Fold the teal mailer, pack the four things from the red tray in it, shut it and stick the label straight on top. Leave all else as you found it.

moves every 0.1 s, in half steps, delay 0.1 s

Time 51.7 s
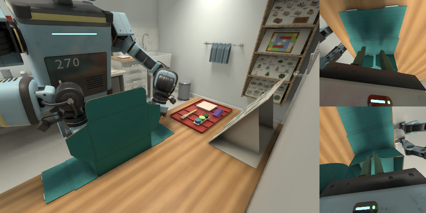C526 R435599349501600499435502576011e364536318 L489605399473595485527492404031e504560484

L542500533500570478500
L540500533500570478491
L542500533501570479500
L542502534499570480493
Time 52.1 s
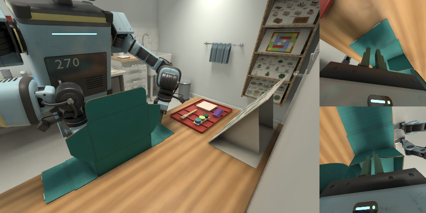C526 R435599349501600499435502576010e364536318 L498605407484599496473492404013e508554486

L542502534499570480500
L542508534499566480495
L530528523499550485500e508486520
L517550511500530491500
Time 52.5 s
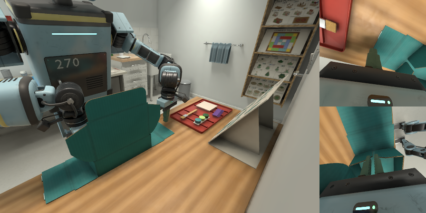C526 R435599349501600499435502576010e364536318 L507607414497600500430498428000e511550492

L506548503
L501532502502504499500
L500516500
hold
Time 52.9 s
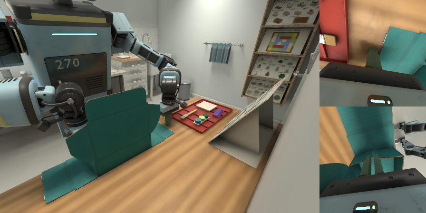C526 R435599349501600499435502576011e364536318 L508614415500600500424500435000e510551492

L500510500500498500500
hold
hold
L495504491503500496500
L494498483504500495500
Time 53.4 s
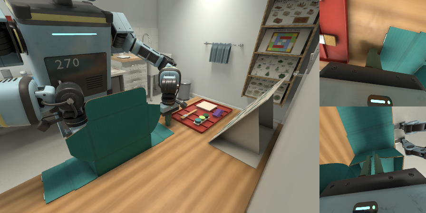C526 R435599349501600499435502576010e364536318 L508614415501600500424501435000e510552491

L490498480503500496500
L492498488
L492500493
L495500496
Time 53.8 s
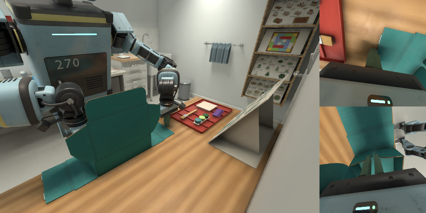C526 R435599349501600499435502576010e364536318 L506614412503600502424504435000e509553488

L498496496
L498492496
L496486497
L495482496
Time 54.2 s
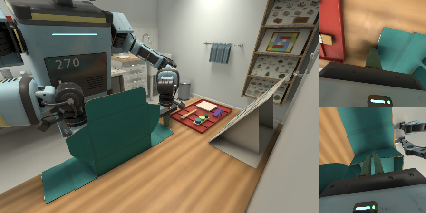C526 R435599349501600499435502576010e364536318 L506613412503600503424504435000e509552487

L493478495497500504500
L491474491495502507500
L487470489
L484468486496500505500
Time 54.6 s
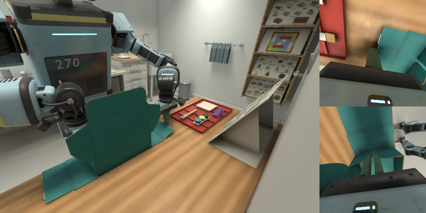C526 R435599349501600499435502576010e364536318 L505608412501600501424502436000e511551488

L480472483493500508500
L479478481488500515518
L481490485480500526500
L484500486473500534536
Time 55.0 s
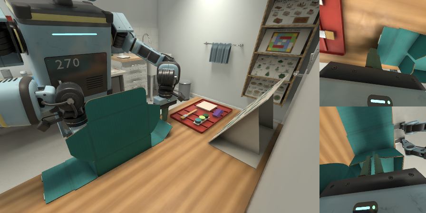C526 R435599349501600499435502576011e364536318 L503602409494600495424493436002e511550490

L477518482464502543500
L476530481461502547500
L489522488475500531500
L497502495490498512500
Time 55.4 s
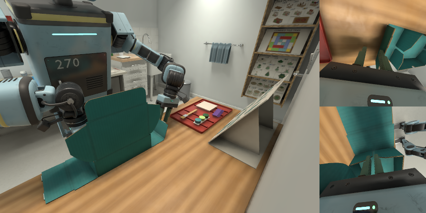C526 R435599349501600499435502576010e364536318 L499605407466590472431456442035e508553499

hold
hold
R493524504 L495506494486500516514
R493528504 L489508488472500533519
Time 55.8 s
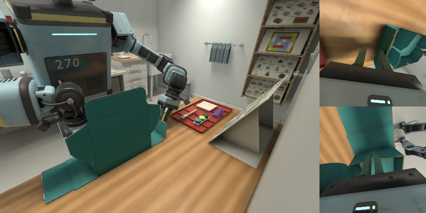C526 R435599349501600499435502576011e364536318 L499604406463588469433452444036e507553500

L482506482468500539500e481522515
L474502475469500536511e479526504
L469498471475500531500
L466496468481500524500
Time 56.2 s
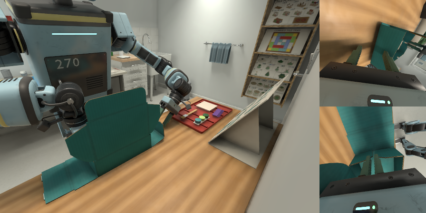C526 R435599349502600499435502576010e364536318 L495605403444568453448427456065e504557502

L463492467489500513500
L462488466496500505491
L459480465504500498500
L458474463508498489482
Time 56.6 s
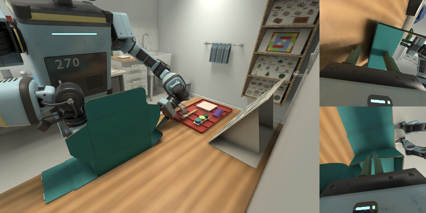C526 R435599349502600499435502576010e364536318 L487602396437557447456418464056e501562498

L459472460512490471500
L463476458514480457505
L471484461507476449500e519482472
L482494464504474446503
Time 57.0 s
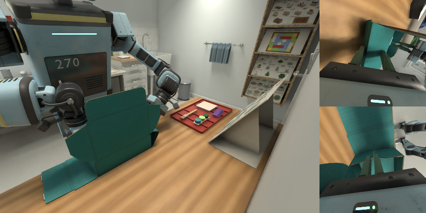C526 R435599349502600499435502576010e364536318 L478597388458574448443433452050e505559493

L494510467494474449500
L503526467484474452492
L509534473486478451500
L514530479494482449481
